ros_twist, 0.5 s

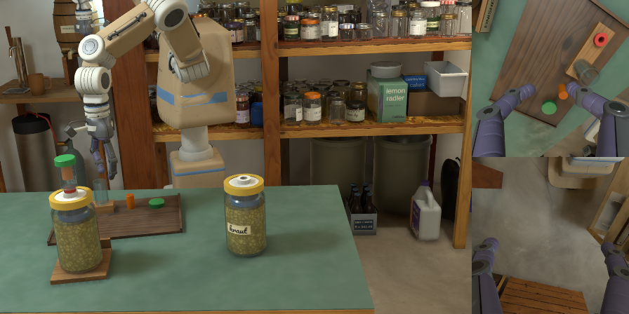R 341 -225 298, 0 0 -100, 0 100 0, 126, tips 0 -74 146, 0 74 147. L 298 552 145, -1 0 -100, 45 -90 -1, 38, tips 0 28 146, 0 -27 147. Base. Camera 224 1935 668, -18 -92 -35, -98 20 -5

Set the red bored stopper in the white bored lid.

right_twist: {linear: {x: 0.000, y: 0.000, z: 0.000}, angular: {x: 0.00, y: 0.00, z: 0.00}}
right_gripper: {position: 0.126}
right_thumb: {thumb_x: 0.000, thumb_y: 0.000, thumb_z: 0.000}
right_index: {index_x: 0.000, index_y: 0.000, index_z: 0.000}
left_twist: {linear: {x: 0.154, y: -0.119, z: -0.101}, angular: {x: 0.00, y: 0.01, z: 0.19}}
left_gripper: {position: 0.039}
left_thumb: {thumb_x: 0.000, thumb_y: 0.000, thumb_z: 0.000}
left_index: {index_x: 0.000, index_y: 0.000, index_z: 0.000}
cmd_vel: {linear: {x: 0.000, y: 0.000}, angular: {z: 0.000}}
